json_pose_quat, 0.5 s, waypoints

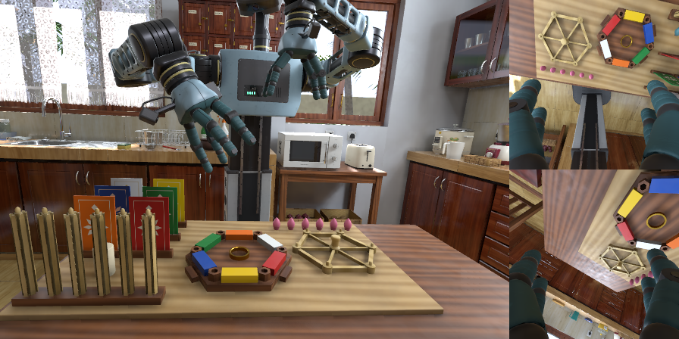R 618 -203 283, 23 52 -82, -90 -21 -39, 112, tips 19 -66 131, 19 66 131, -19 66 131, -19 -66 131. L 474 -23 409, 0 0 -100, 0 -100 0, 112, tips 19 66 131, 19 -66 131, -19 -66 131, -19 66 131. Base. Camera 1060 -259 347, -95 24 -20, 23 97 4
{"right": {"position": [0.618, -0.203, 0.283], "rotation": [0.291, -0.775, 0.557, 0.059], "gripper": 0.112, "thumb": [0.019, -0.066, 0.131], "index": [0.019, 0.066, 0.131], "middle": [-0.019, 0.066, 0.131], "ring": [-0.019, -0.066, 0.131]}, "left": {"position": [0.474, -0.023, 0.409], "rotation": [0.001, -1.000, 0.000, 0.001], "gripper": 0.112, "thumb": [0.019, 0.066, 0.131], "index": [0.019, -0.066, 0.131], "middle": [-0.019, -0.066, 0.131], "ring": [-0.019, 0.066, 0.131]}, "base": [0.000, 0.000, 0.000]}

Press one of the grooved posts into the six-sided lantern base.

{"right": {"position": [0.613, -0.308, 0.306], "rotation": [-0.052, -0.817, 0.567, -0.090]}, "left": {"rotation": [0.001, -1.000, 0.000, 0.000]}}
